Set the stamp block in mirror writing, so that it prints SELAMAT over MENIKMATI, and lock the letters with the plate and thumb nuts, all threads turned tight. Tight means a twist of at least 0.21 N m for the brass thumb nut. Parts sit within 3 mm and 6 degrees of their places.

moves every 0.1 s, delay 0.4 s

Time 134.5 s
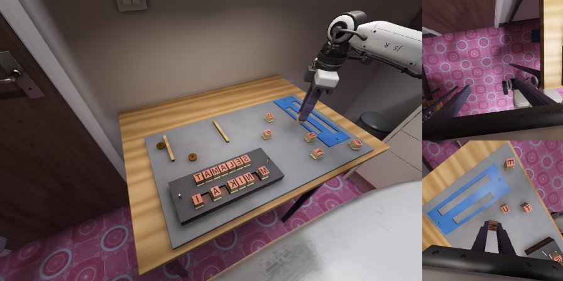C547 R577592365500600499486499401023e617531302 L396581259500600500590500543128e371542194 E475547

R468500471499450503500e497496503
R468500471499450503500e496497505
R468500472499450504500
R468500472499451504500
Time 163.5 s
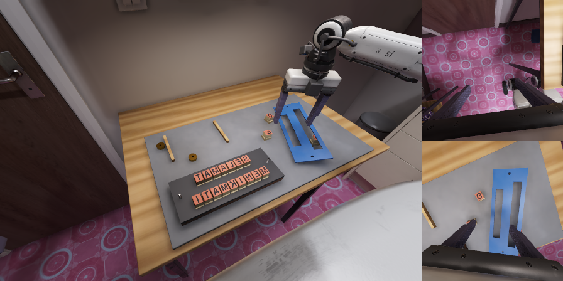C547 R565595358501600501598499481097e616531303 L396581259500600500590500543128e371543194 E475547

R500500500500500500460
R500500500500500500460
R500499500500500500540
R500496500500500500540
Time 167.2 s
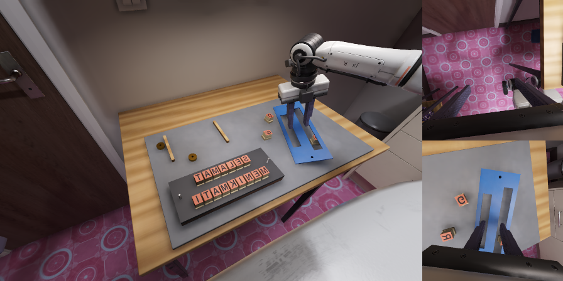C547 R581604367528596500596472499042e610533310 L396581259500600500590500543128e371542194 E475547

R499499500500500500460
R500499500500500500460
R500500500500500500460
hold
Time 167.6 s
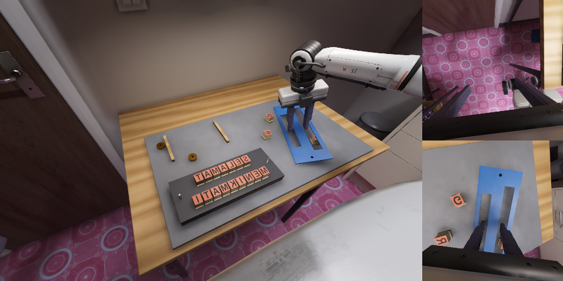C547 R582606367528596500596472499042e610534309 L396581259500600500590500543128e371542194 E475547

R500500500500500500470
hold
hold
hold
hold
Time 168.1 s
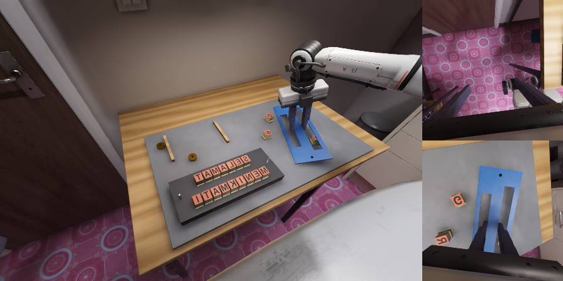C547 R582606367528596500596472499029e610534309 L396581259500600500590500543128e371542194 E475547

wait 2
R500496500
R500491500500499501500
R501487502500495504500
R505486503499490509500
R514487507498488512500
R523491510498488512500
R532496514499489511500
R538499515499490509500
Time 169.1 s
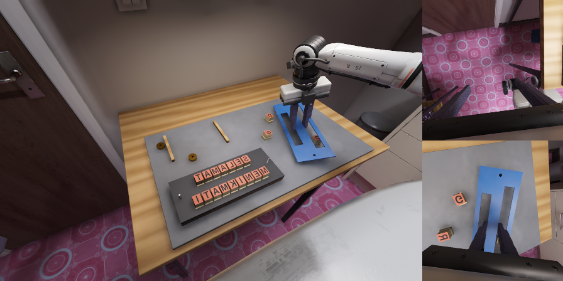C547 R582602368523597501597477504029e613533306 L396581259500600500590500543128e371542194 E475547

R536501514499493506500
R530502512500496503500
R522502509500498501500
R515503505
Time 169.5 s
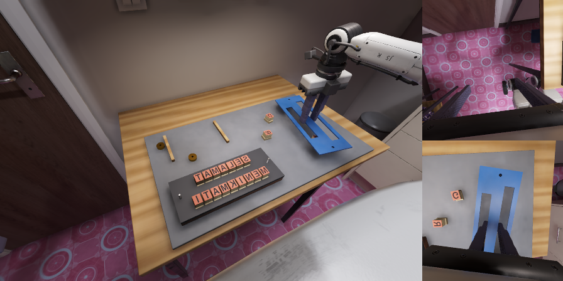C547 R592599372507600500598493521029e616533302 L396581259500600500590500543128e371542194 E475547

R507502503
hold
hold
hold
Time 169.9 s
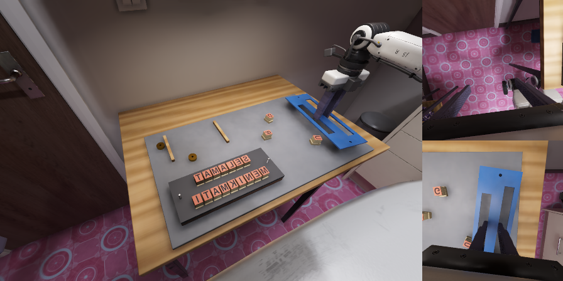C547 R606601377499600499596501528029e616533303 L396581259500600500590500543128e371542194 E475547

R500507499
R500514499
R500515500e501500500
R500512500e501500500
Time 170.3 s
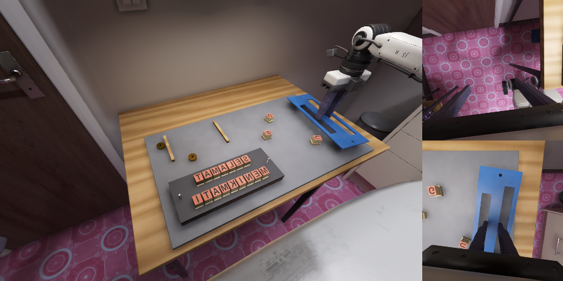C547 R607601378500600499596500528029e615533304 L396581259500600500590500543128e371542194 E475547

R499509500
R500506500
R500504500
R500502500
